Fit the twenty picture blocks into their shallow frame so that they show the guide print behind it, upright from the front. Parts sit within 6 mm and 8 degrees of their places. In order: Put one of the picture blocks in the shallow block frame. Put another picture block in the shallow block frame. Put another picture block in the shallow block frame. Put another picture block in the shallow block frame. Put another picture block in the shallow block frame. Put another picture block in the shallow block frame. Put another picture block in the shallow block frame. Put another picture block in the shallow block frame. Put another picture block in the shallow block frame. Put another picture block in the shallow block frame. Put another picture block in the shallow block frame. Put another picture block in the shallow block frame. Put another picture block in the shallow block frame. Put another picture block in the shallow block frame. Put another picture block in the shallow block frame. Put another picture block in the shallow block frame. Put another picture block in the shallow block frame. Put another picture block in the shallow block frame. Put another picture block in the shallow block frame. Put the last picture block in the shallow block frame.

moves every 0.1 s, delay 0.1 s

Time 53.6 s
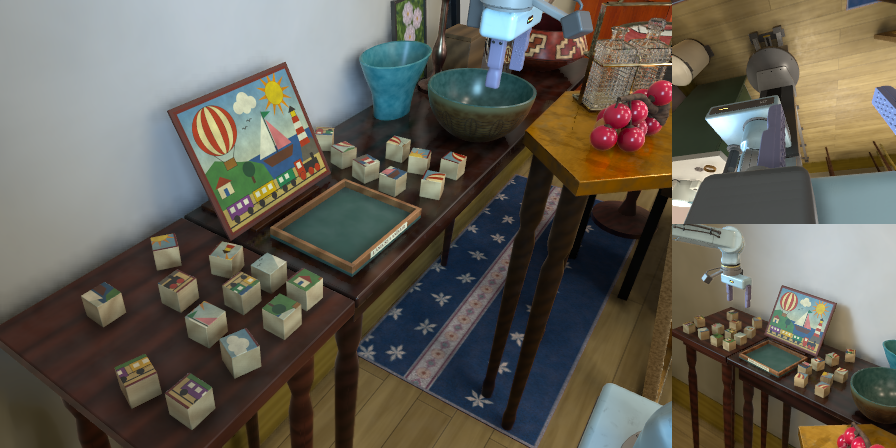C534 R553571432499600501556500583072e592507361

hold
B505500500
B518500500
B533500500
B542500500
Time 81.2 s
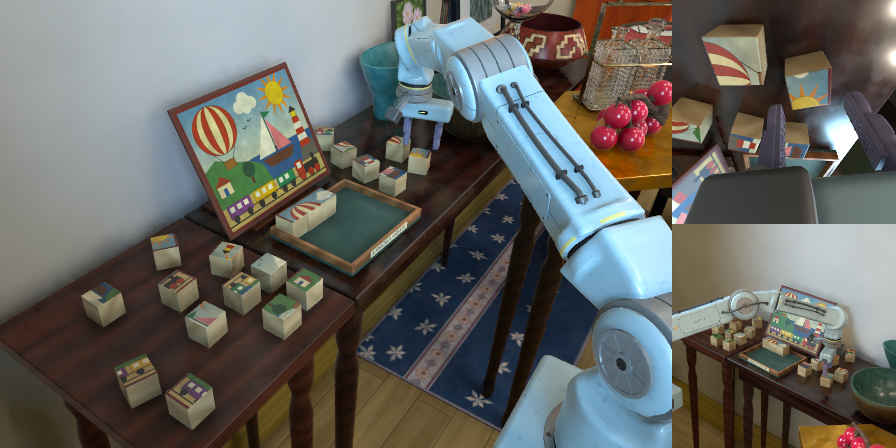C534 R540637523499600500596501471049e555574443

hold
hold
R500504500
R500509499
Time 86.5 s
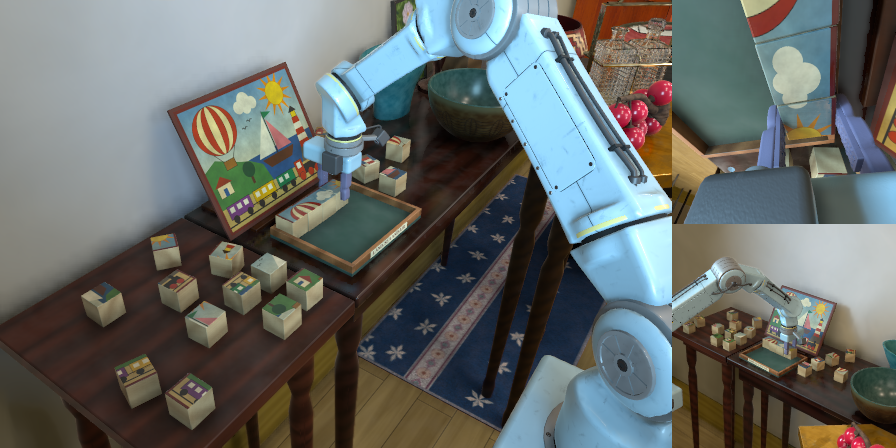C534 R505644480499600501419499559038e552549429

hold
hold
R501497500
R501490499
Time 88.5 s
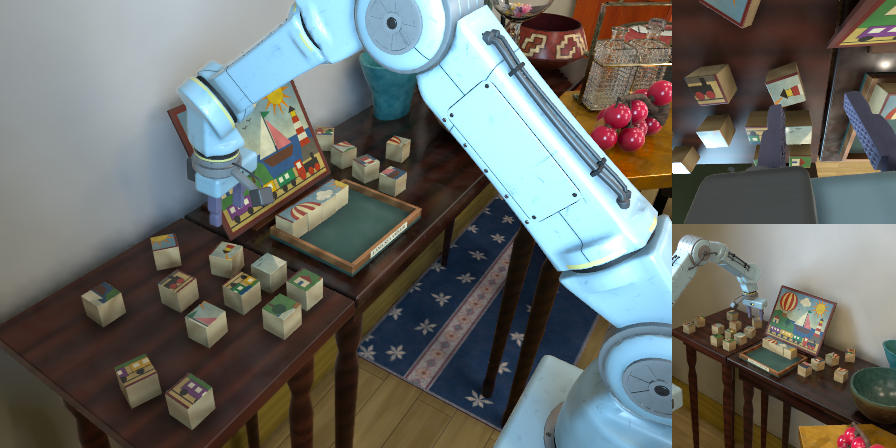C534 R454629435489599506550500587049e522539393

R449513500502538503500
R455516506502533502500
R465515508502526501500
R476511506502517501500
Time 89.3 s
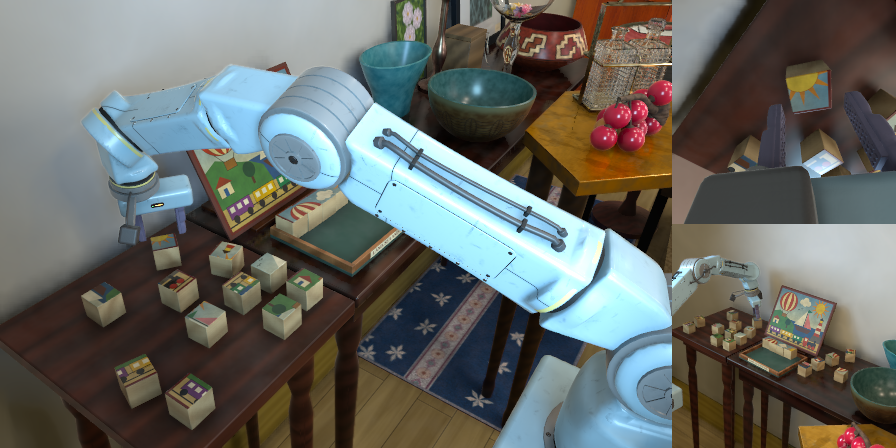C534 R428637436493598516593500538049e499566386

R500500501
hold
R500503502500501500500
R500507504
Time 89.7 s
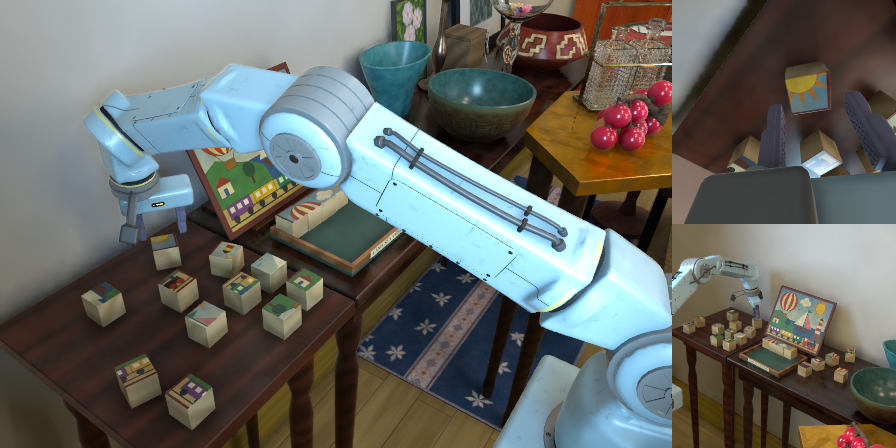C534 R428637436493598516592500538049e499566386

R501514504
R501519502
R501517500
R501511500
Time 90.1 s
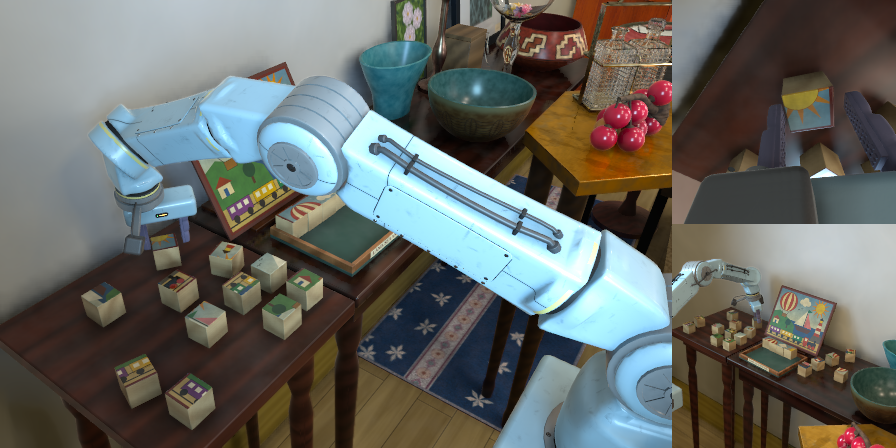C534 R428644437493598516593500537049e498570388

hold
R501502500
hold
R500500500
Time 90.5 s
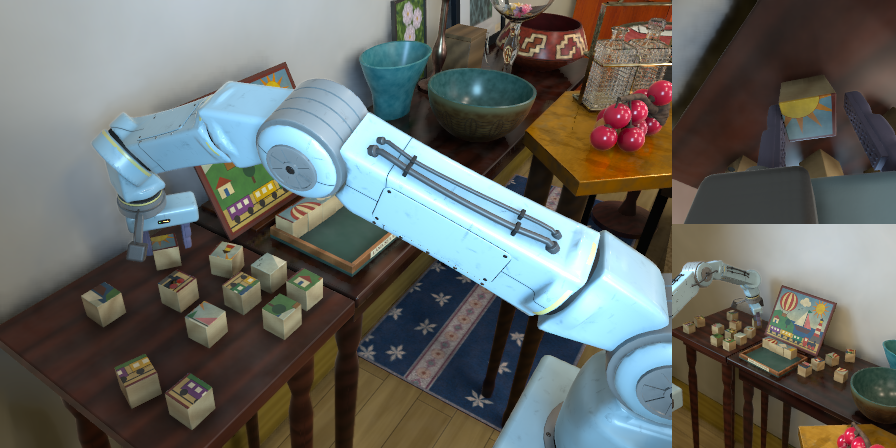C534 R429645437493598516593500537049e498570388

R500500500500500500460
R500500500500500500460
R500500500500500500460
R500500500500500500490
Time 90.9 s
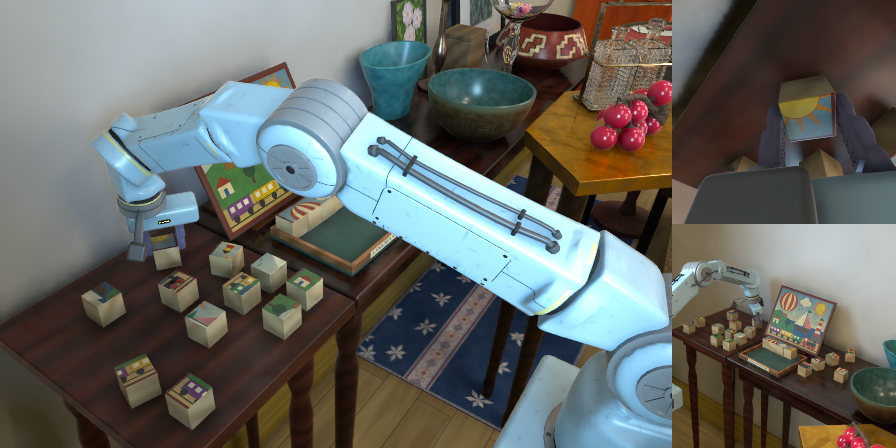C534 R429645437493598516593500537039e498570388

R500500500500500500490
R500499500500500500490
R500498500
R500493500
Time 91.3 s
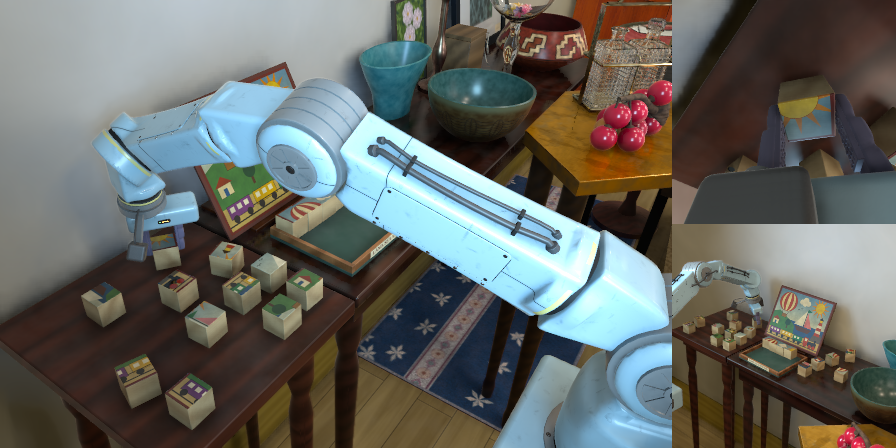C534 R429645437493598516593500537038e498570388

R501485500
R506474498500496500500
R513467495500491500500
R524471492500485500500
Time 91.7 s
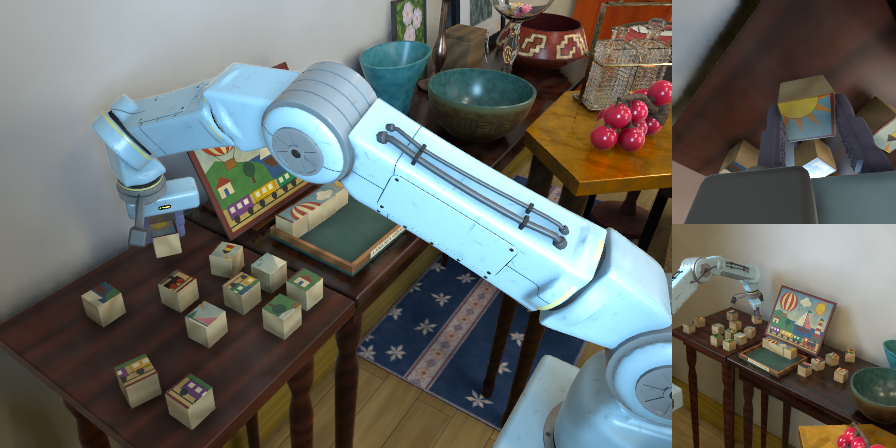C534 R430637437492598516591500541038e500565387

R535480490500478500500
R544490492500472500500
R550497495500467499500
R551500500499466499500
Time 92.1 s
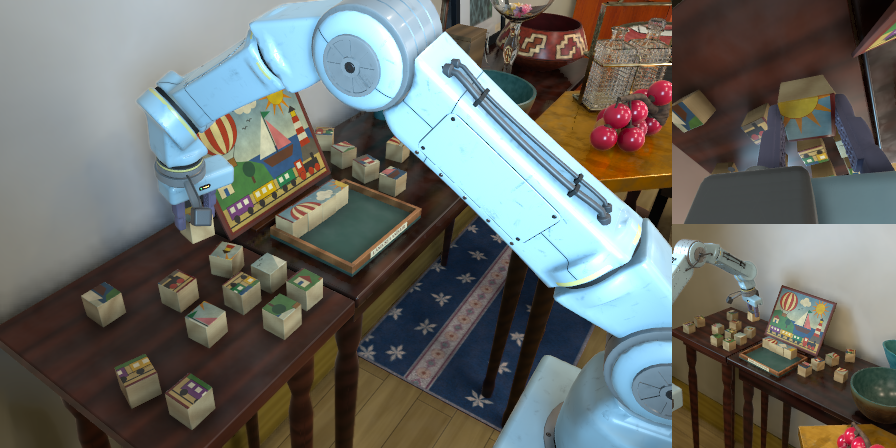C534 R450630434486598512565500576038e517541388

R550500505499466500500
R550500512500465500500
R549499519500465500500
R547500525499466500500
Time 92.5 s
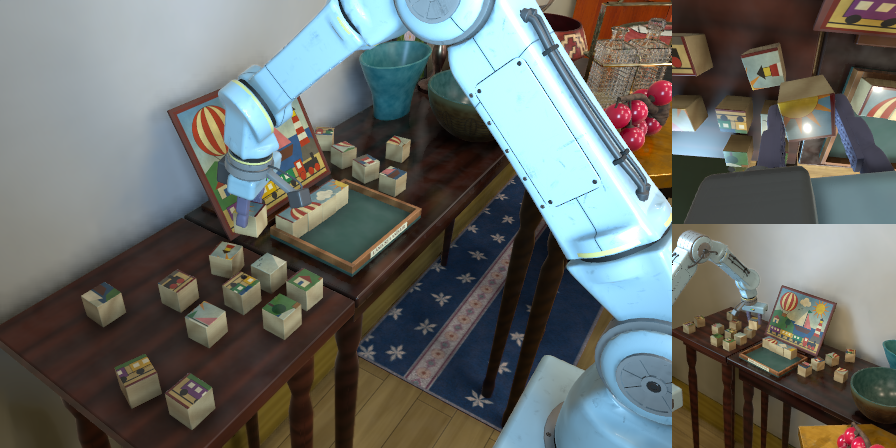C534 R469630438482598505525499597038e531533396

R548500532500465500500
R545500538500466500500
R544500544500466500500
R545501553500465500500
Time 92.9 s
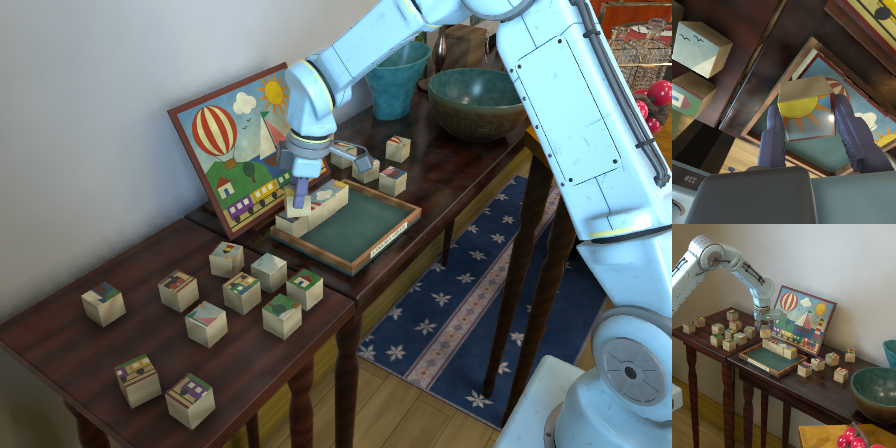C534 R489630453483598496472499596038e548532411

R543502557500465500500
R539503558500468500500
R534503554500473500500
R524502541500480500500
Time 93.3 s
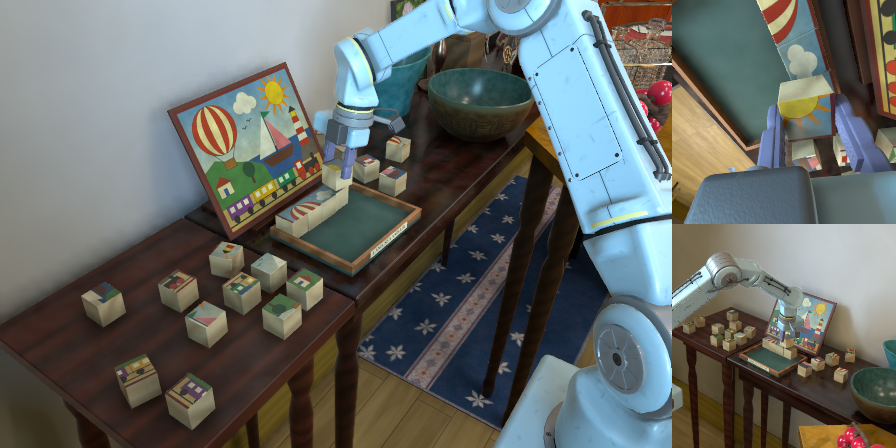C534 R507630478487598488430499572038e561543427

R515502527500487500500
R506501512500493500500
hold
R500500500
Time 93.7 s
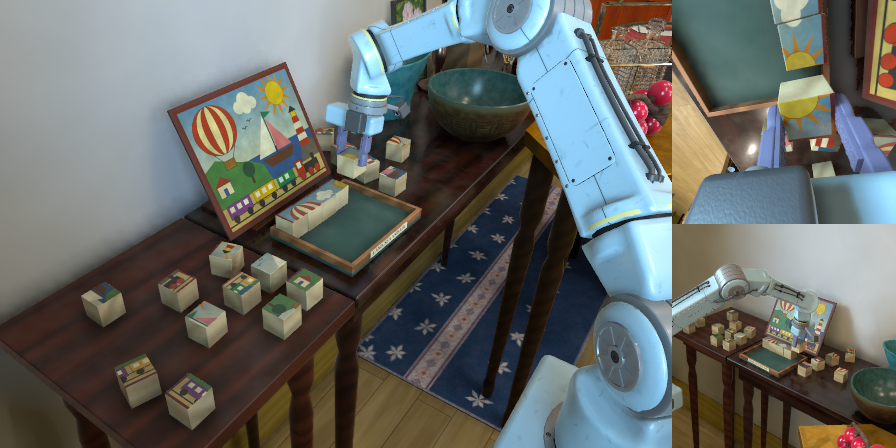C534 R513631488489598486419500558038e564551435

hold
R500500500
R501502503500501500500
R503505505
R503510503500501500500
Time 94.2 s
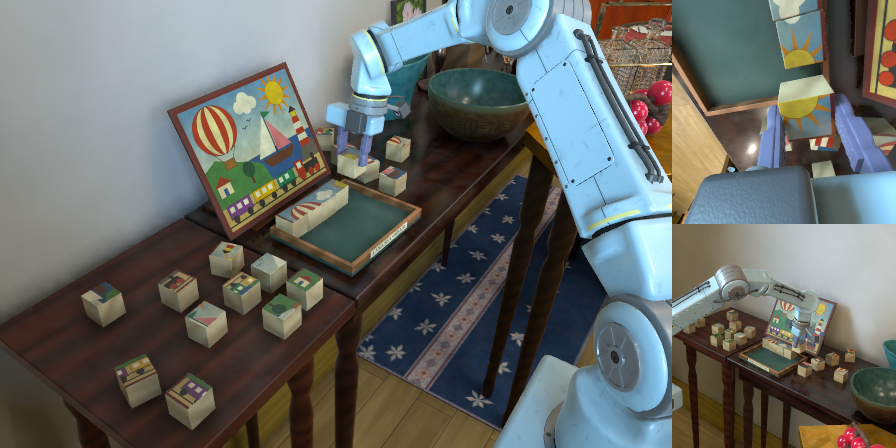C534 R513632489489598486419500559038e564552435

R501515501
R499516499
R498512497
R498509497
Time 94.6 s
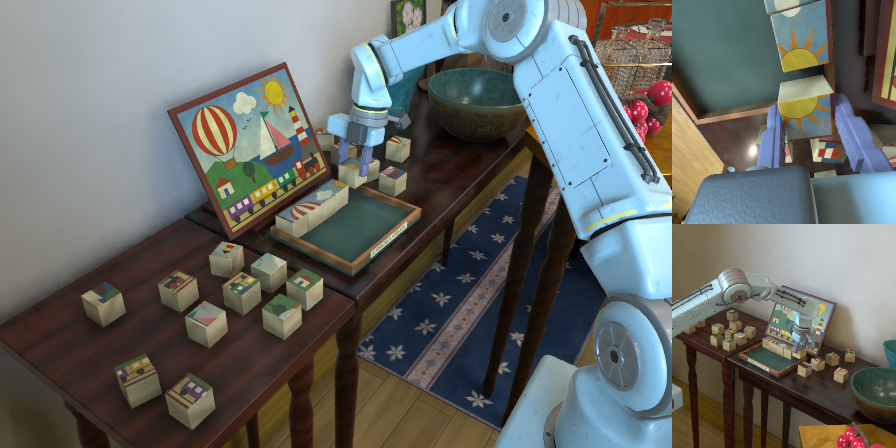C534 R514638489489598486420500559038e564554437

R498509498
R499510500
R499510500
R498511501
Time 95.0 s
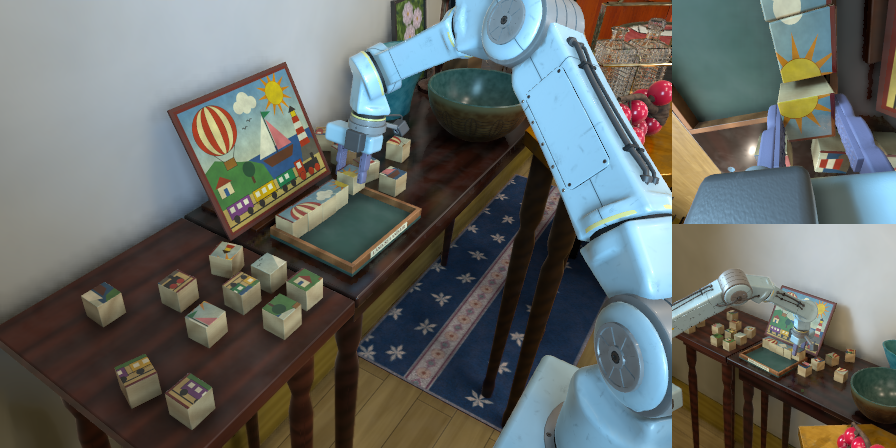C534 R513640488489599487420499560038e563555437

R497513502
R497513502
R498513502499500500500
hold
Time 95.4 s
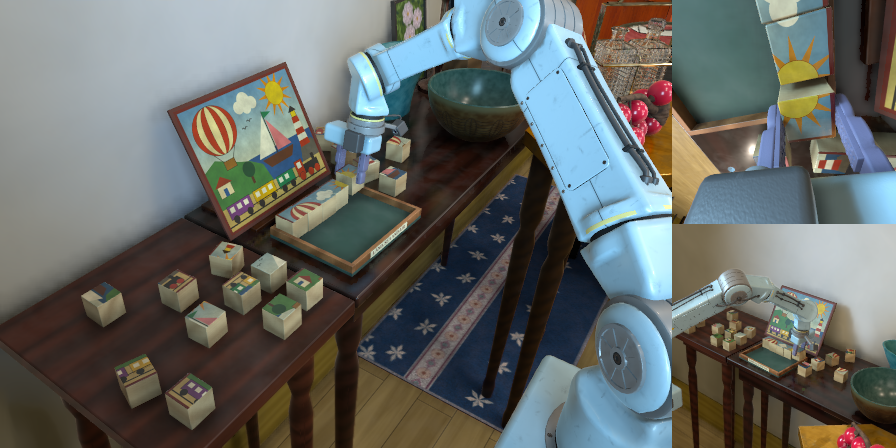C534 R512641489489599488420499560038e563556437

hold
R499506502
R499501502
R499495501
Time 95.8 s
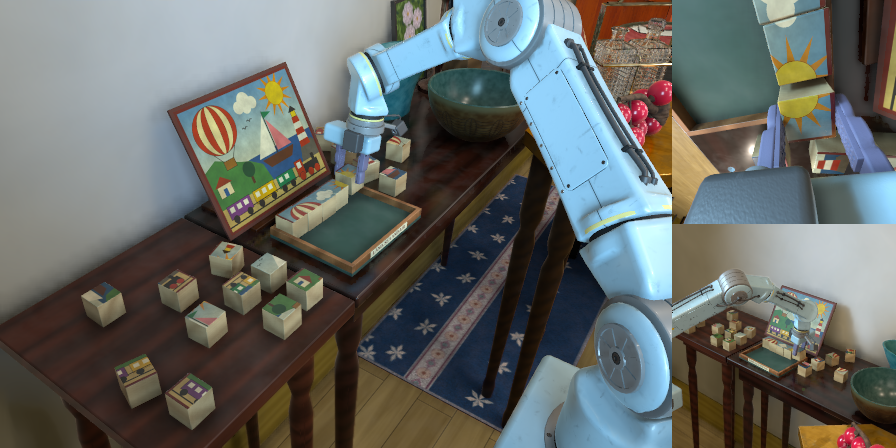C534 R512641489489599488420499560038e563556437

R500490500
R500491500
hold
hold
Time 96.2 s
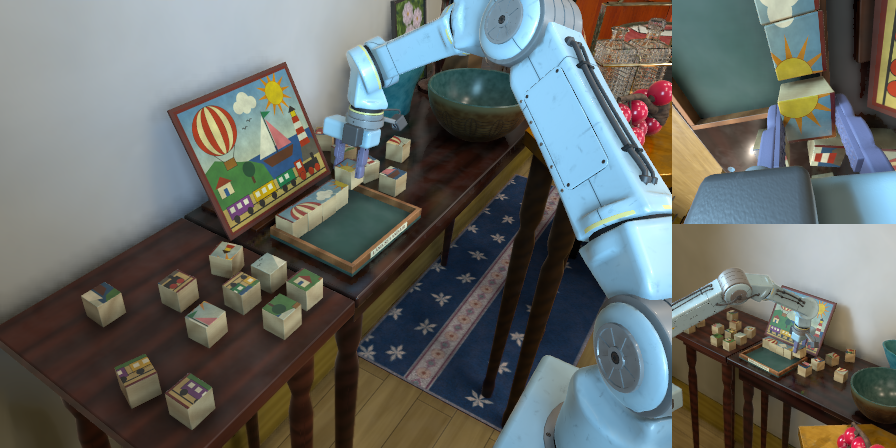C534 R512638489489599487420499560038e563555437

R500500497499500501500
R501501495
R501502495499499501500
R500504496498499501500
R500507497498499501500
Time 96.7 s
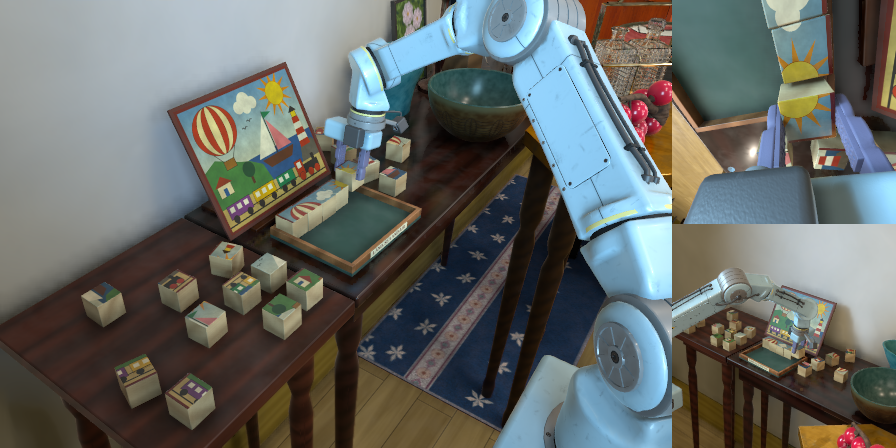C534 R512638488488598486420499559038e564554437

R500509499
R499510501
R498509502
R498506502
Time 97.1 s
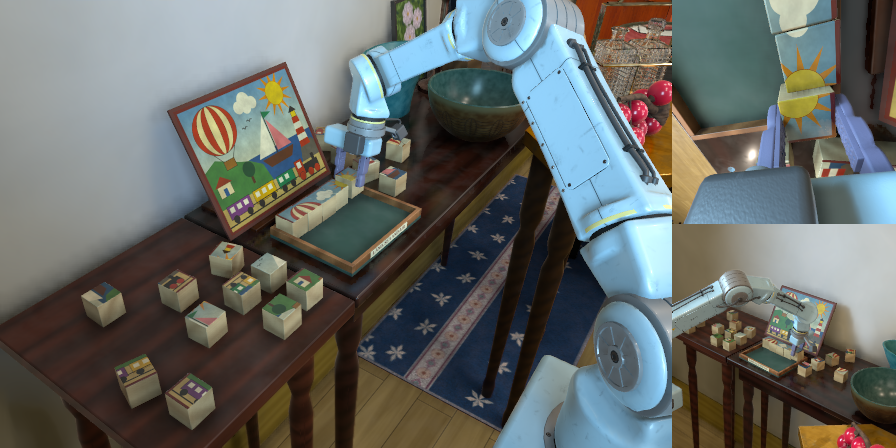C534 R512642487488598484419499559038e564556438

R498504501
R498503501
hold
hold
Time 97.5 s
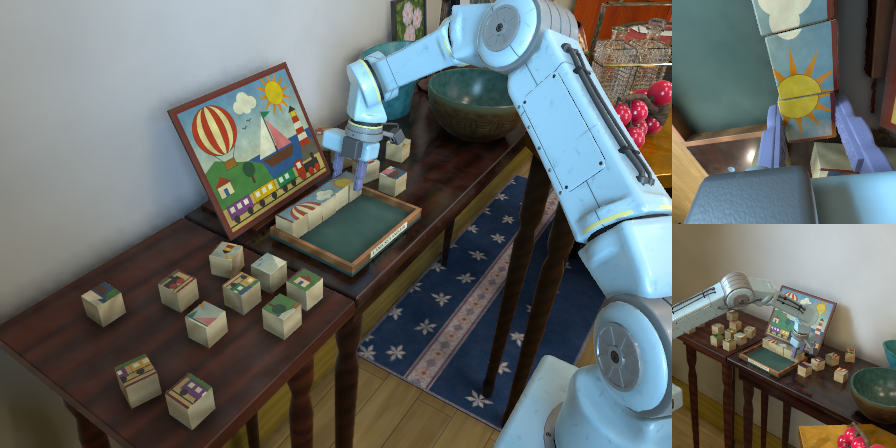C534 R511644488488598484419499559038e563558439

R500500500500500500510
hold
hold
hold
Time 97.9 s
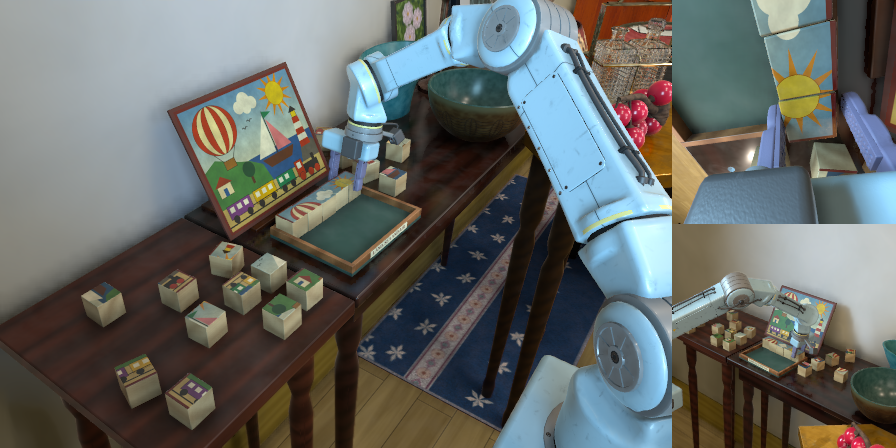C534 R511644488487598484419499559048e563558439

R500499500
R501494500
R501487499
R501478499
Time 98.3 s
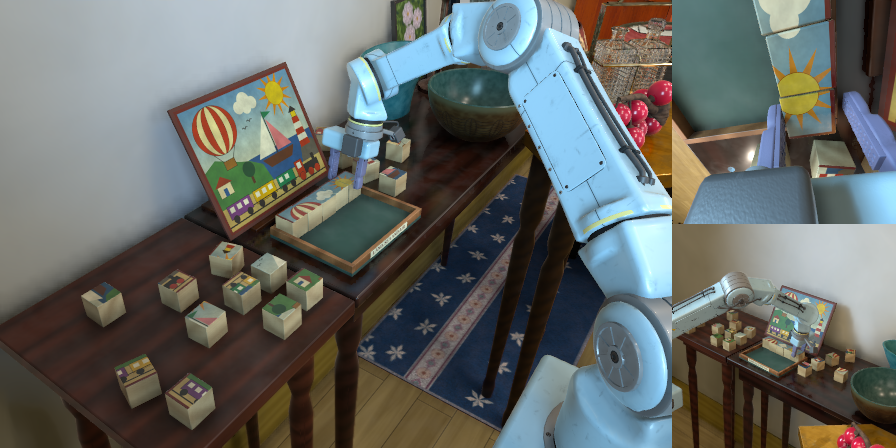C534 R511642488488598484419499559048e563558438

R500473500
R500476501500502500500
R500484502500505500500
R501492506499513500500
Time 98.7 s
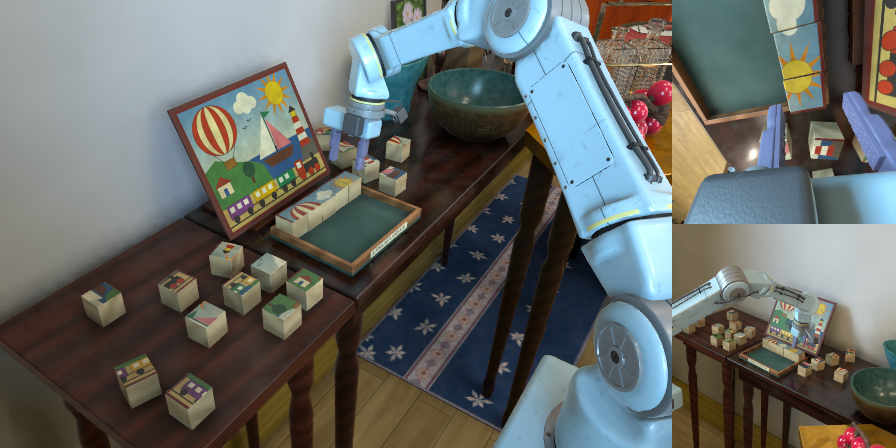C534 R512632488487598484420499560048e564553436

R501498511498523500500
R500500518498535500500
R499500524498545501500
R496501530497552501500
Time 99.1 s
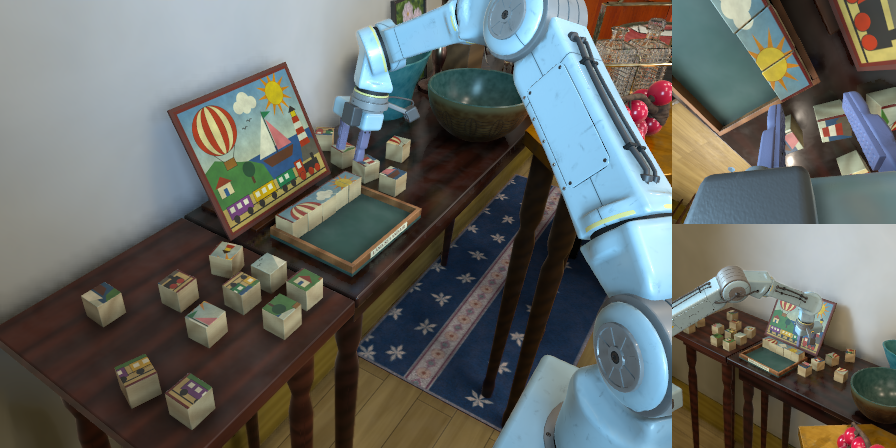C534 R511630494481597488452501588048e563553435

R493502534497553501500
R489504537498553502500
R488506536499550502500
R487508536499546502500
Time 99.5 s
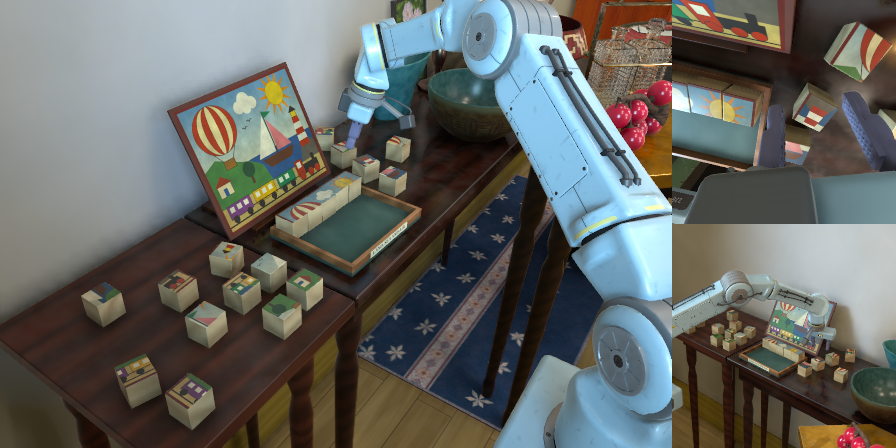C534 R508631509474596503529505596048e558558437

R485509534500541502500
R488508525500530501500
R492505516500519501500
R496503508501510501500
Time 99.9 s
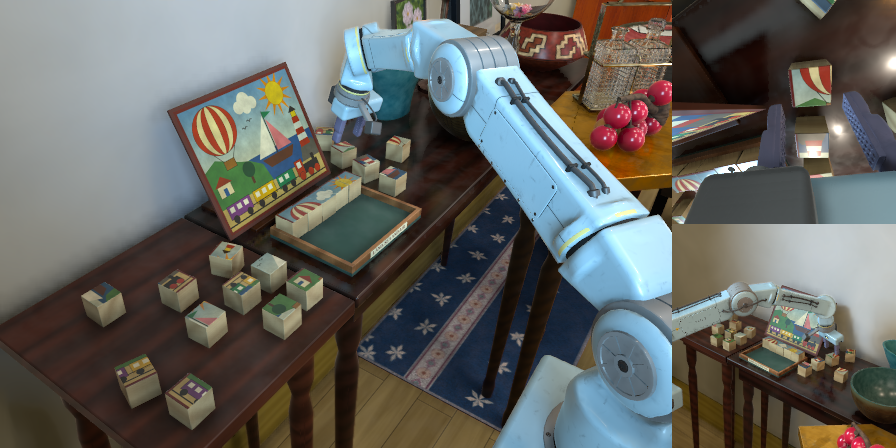C534 R502635521476596516574507567048e548571440

hold
R500500500500500500500
hold
hold
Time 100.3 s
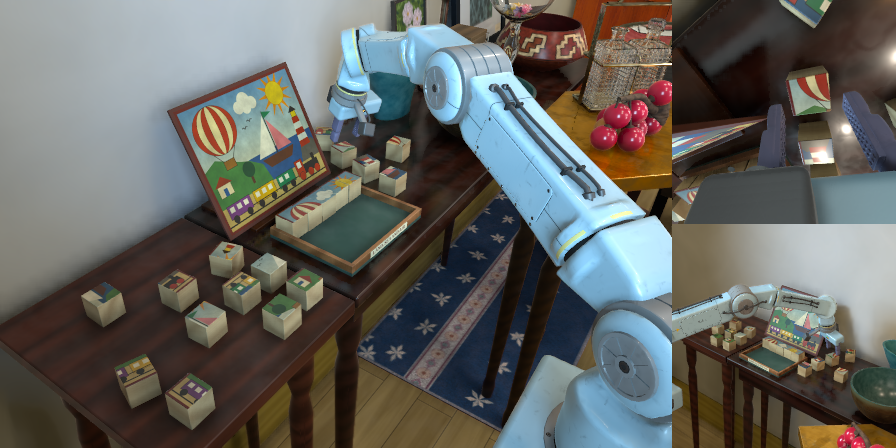C534 R501635523477596518578507562048e547574440

R499504500500499500500
R497509501
R497516501
R499520500
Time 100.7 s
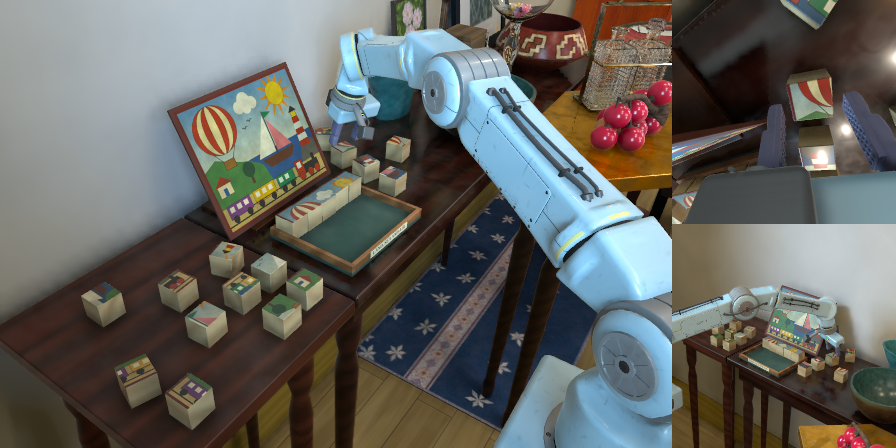C534 R501638523477596517577507563048e546576441

R501517500
R502512501
R501506501
hold
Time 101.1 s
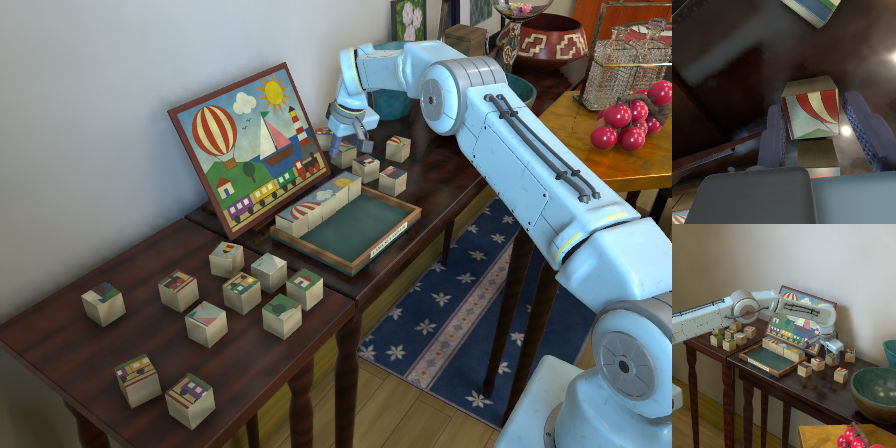C534 R501645523477596517577507563048e546579442

hold
hold
R500500500500499500460
R500500500500499500460
R500500500500500500460
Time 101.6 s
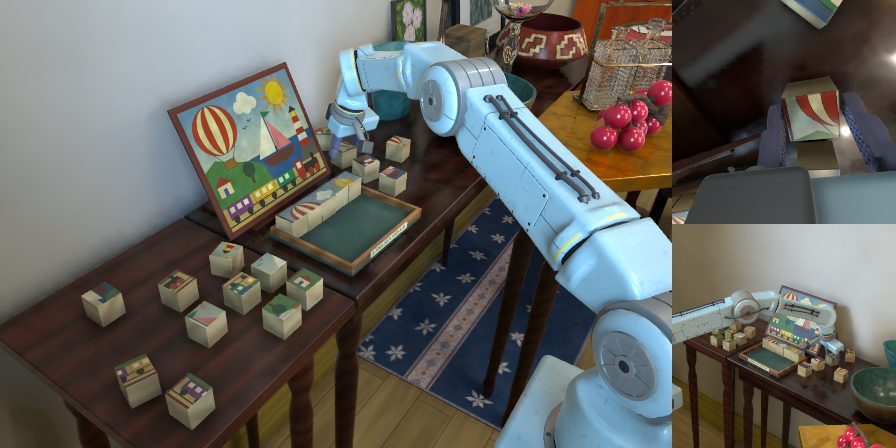C534 R501645523476596517577507564042e546579442

R500500500500500500490
R500501500500500500490
R500501500500500500490
R500497500500500500490
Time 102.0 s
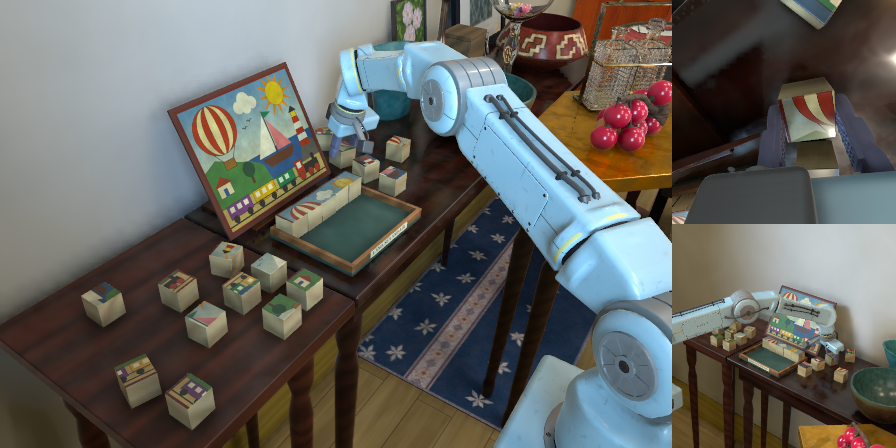C534 R501645523477596518577507564038e546579442

R500490500
R501479499
R501468498
R504468491500499500500
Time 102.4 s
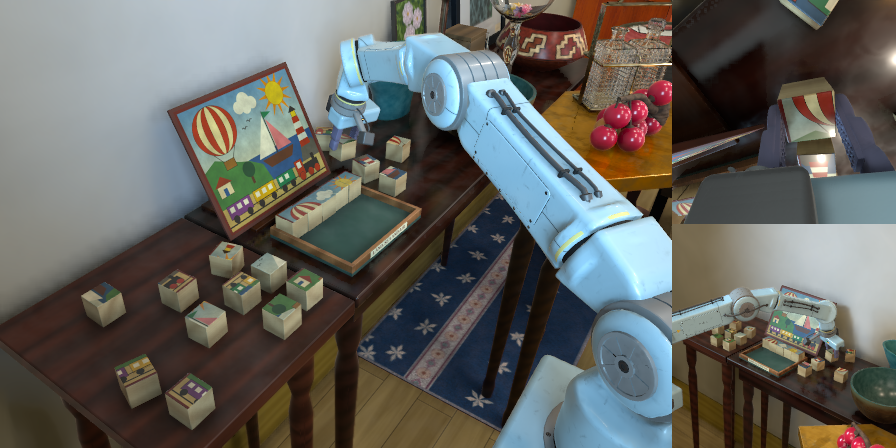C534 R501638523476596517577507564038e546577441

R508476481500498499500
R511485473500497499500
R511493466500496499500
R511499462501496499500
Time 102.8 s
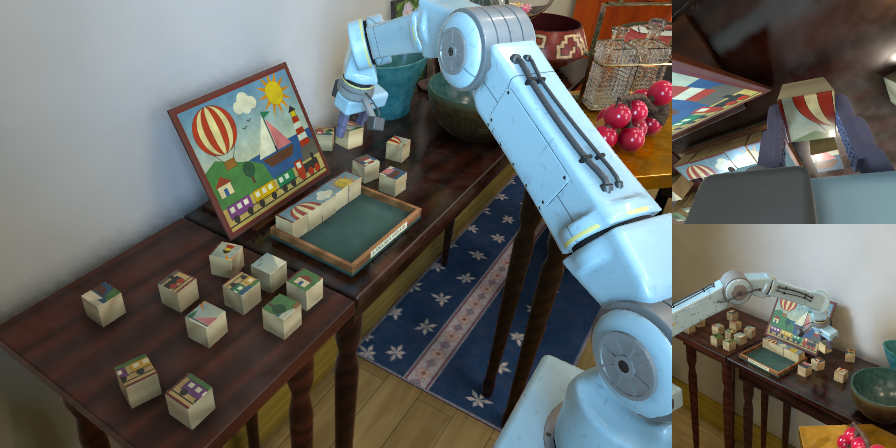C534 R505629514477596517575506566038e549560435

R508500455501496499500
R504500448500495499500
R497500444500494498500
R491500441501494498500
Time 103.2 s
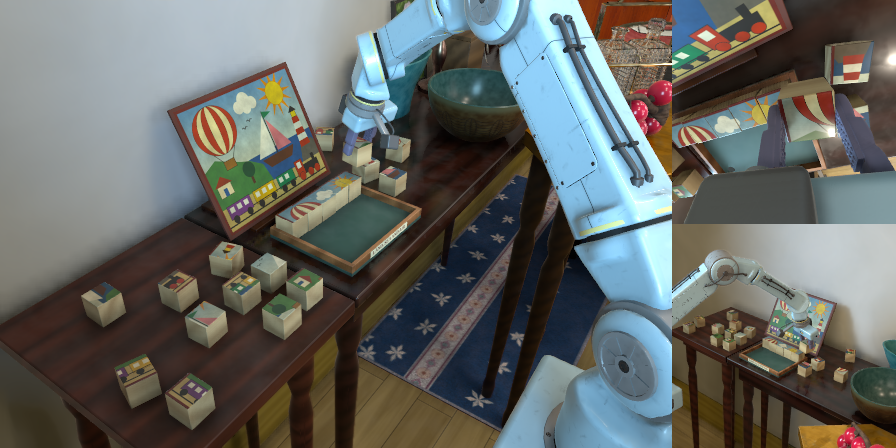C534 R508629493477596517570504571038e554542424

R485501441501494499500
R480502441501494499500
R474503442501494499500
R470502445501495499500
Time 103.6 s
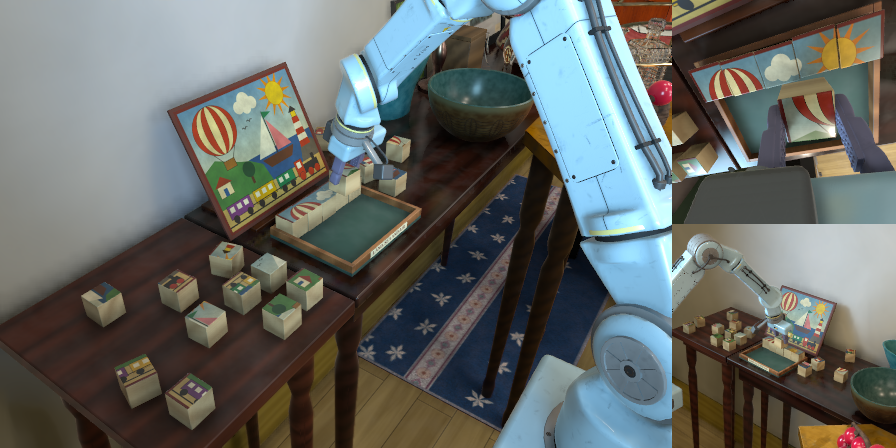C534 R501630467477596517563502577038e552530410

R474503457500496499500
R481502471500497499500
R490501486
R496500495
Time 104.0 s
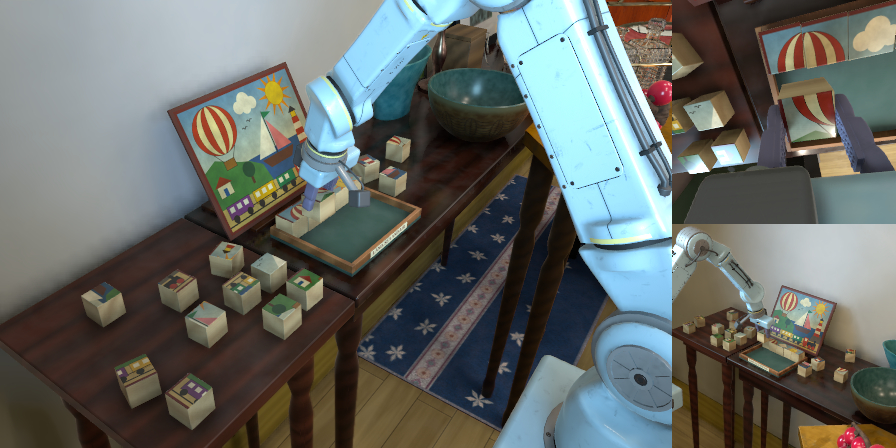C534 R491631450477596517559500581038e544526399

hold
hold
R500504500500499500500
R500510500
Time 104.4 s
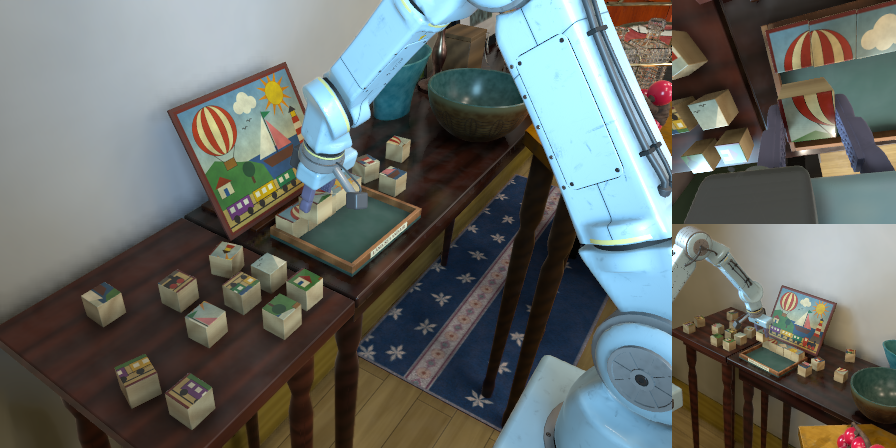C534 R491631450477596516559500581038e544526399

R499517500
R499522500
R499522500
R498519499
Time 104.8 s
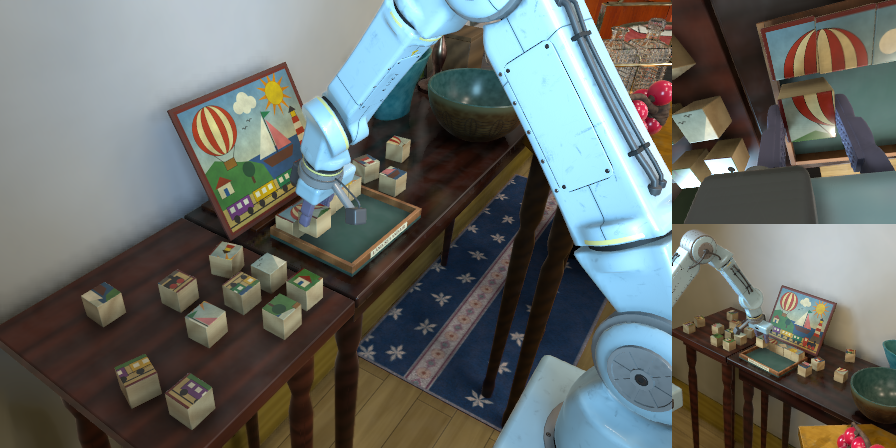C534 R490639450477596516558500581038e542530402

R496514499
R495509499
R497503500
hold
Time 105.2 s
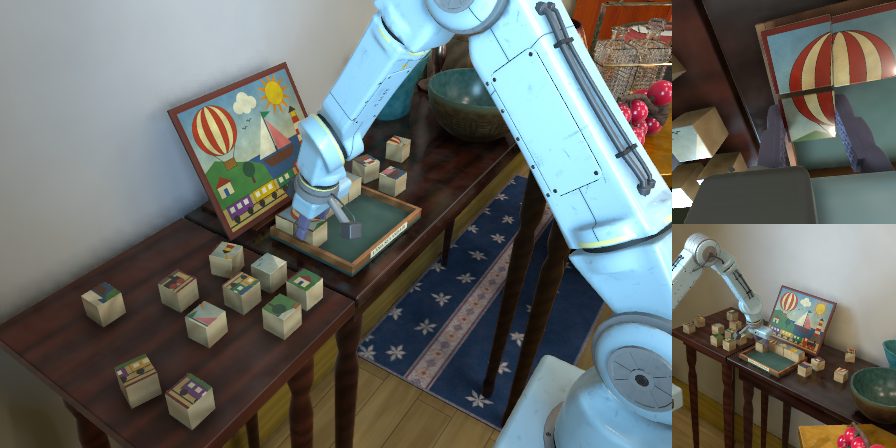C534 R489644449477596516558500581038e539533404

hold
R499501500500500500510
hold
hold
hold
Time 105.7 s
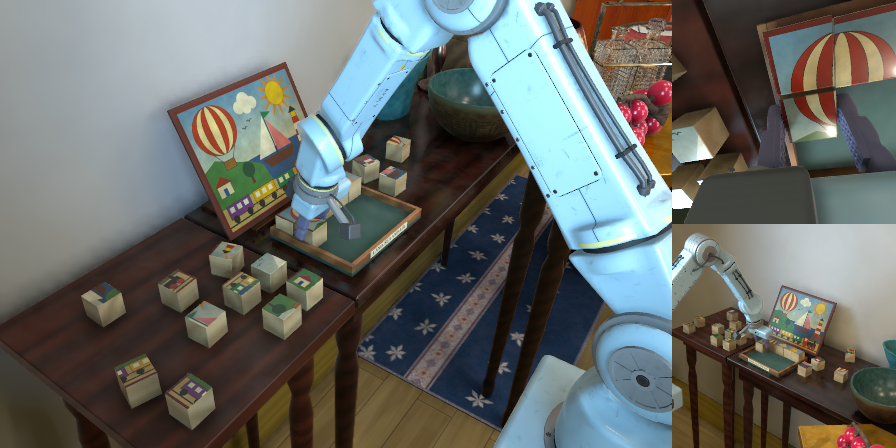C534 R488644449477596516558500581046e538533404

R500496500
R499490499
R499482499
R500475500
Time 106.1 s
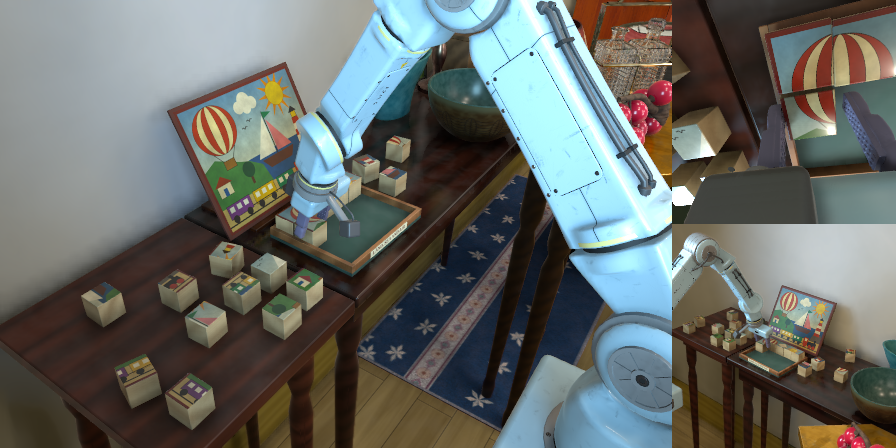C534 R488642449477596516558500581048e539532403

R500473501
R501479502
R505488509
R511496520499499499500
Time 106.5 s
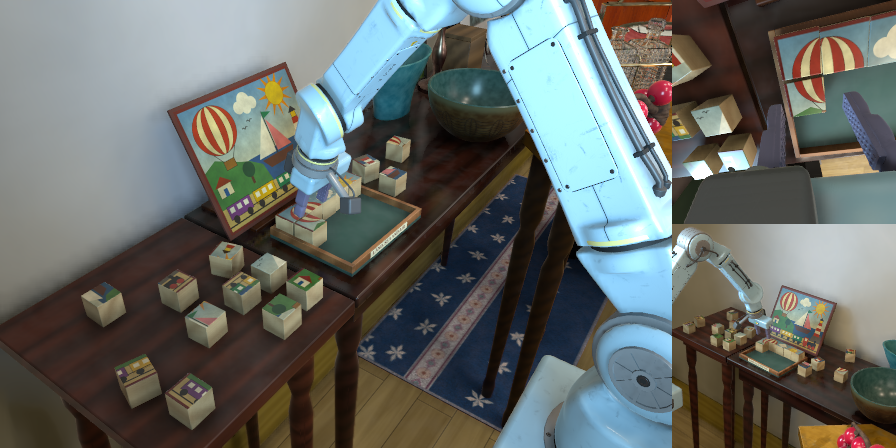C534 R488632449477596516558500581048e543527399

R519500533
R525500544499498499500
R529499550499498499500
R531500554499498498500
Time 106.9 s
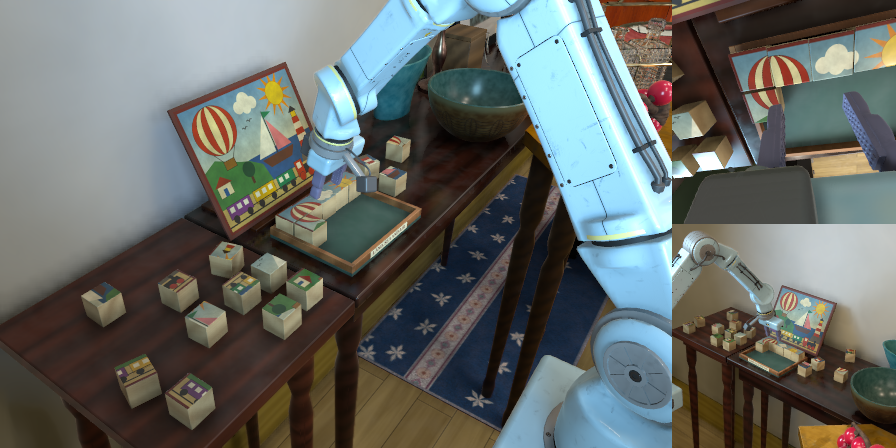C534 R496630463478596515557500582048e548530407

R531501554499498498500
R531501554499498499500
R531501554499498499500
R531501554499498498500
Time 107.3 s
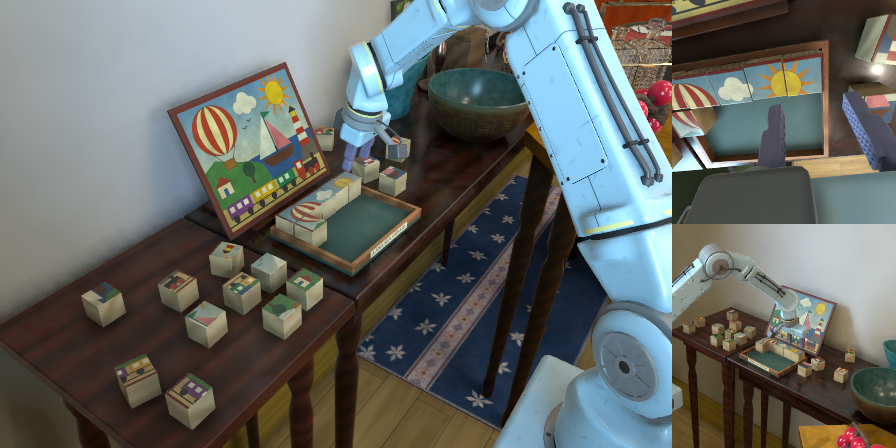C534 R509631487480597512554500584048e555539421

R531503553499498498500
R531506553499498499500
R528508548499498499500
R523510540500498499500
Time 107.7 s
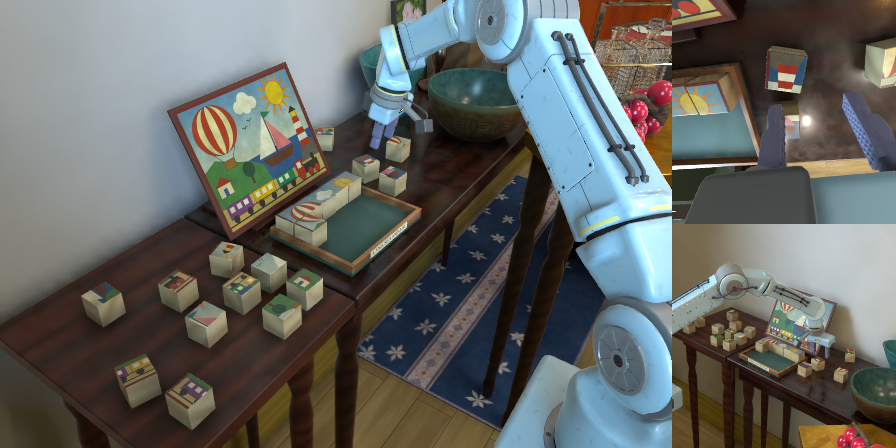C534 R523632511482598510551501586048e561554436

R519509535500499499500
R515507527500499499500
R510506519
R505503510
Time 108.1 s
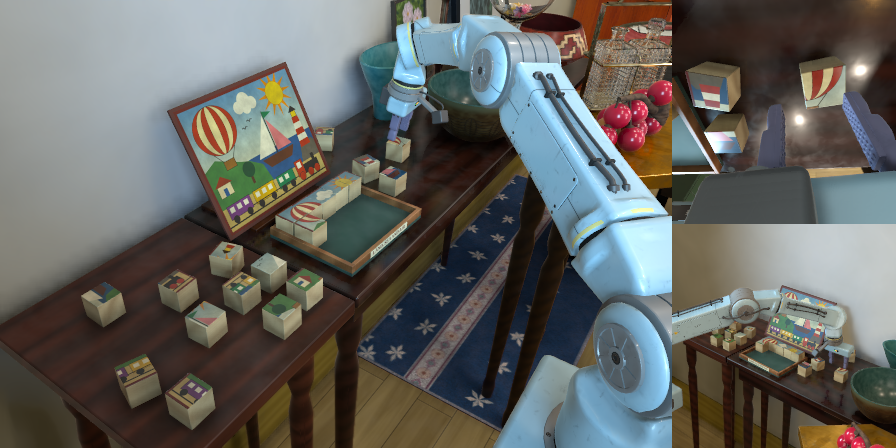C534 R532636527484598508549501587048e563573445

hold
hold
hold
hold
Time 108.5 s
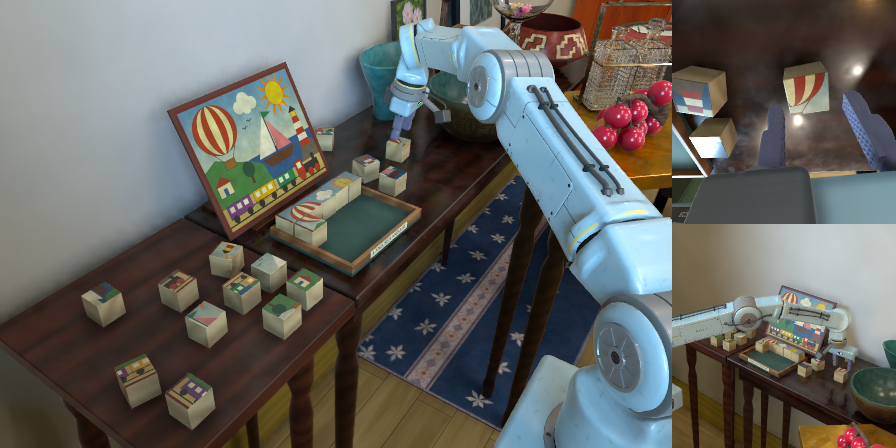C534 R533637529484598509549500587048e563578447

R498503500
R497508501
R498515501500501500500
R499518501
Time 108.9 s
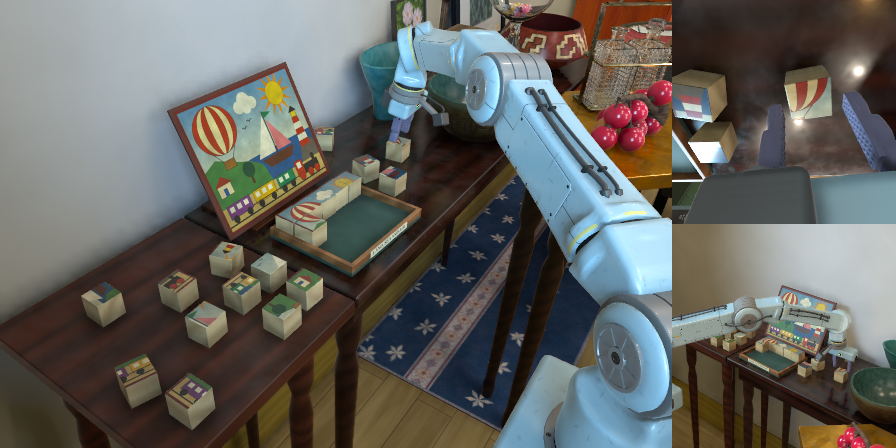C534 R532639530484598509549500587048e562579447

R500516501
R500511501
R501505501
hold
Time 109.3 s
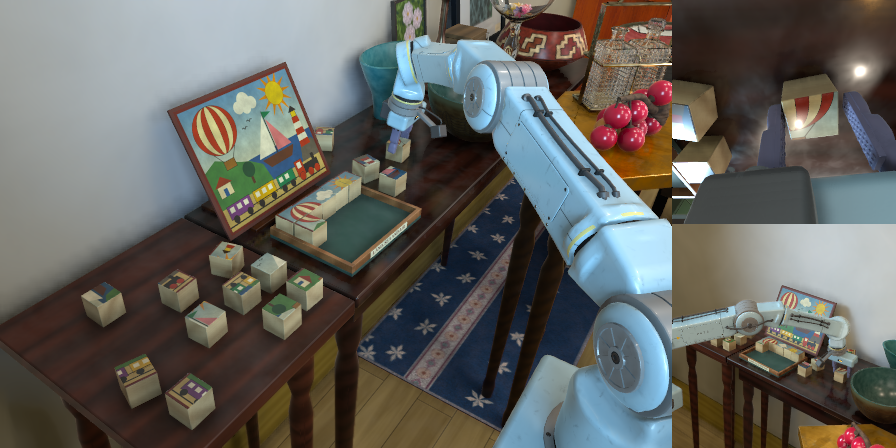C534 R532645530484598509549500587048e562582448

hold
hold
R500500500500500500460
R500500500500500500460
R500500500500500500460
